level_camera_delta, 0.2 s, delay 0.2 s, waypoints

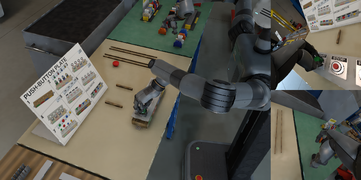R 215 838 1363, -1 100 1, -44 -1 90, 29, tips 17 15 108, 27 77 109, 6 44 75, -13 40 66. L 33 899 786, -3 100 -2, 92 4 40, 17, tips 17 -29 123, 25 -62 124, 6 -61 124, -14 -43 56. Base. Camera 991, 0 71 71, 100 0 0

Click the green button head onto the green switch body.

R499500500500500500501t499500501i499500500m500500500r500500500 L500512500501500500485t505465484i498520492m500518491r500500500 B500500500
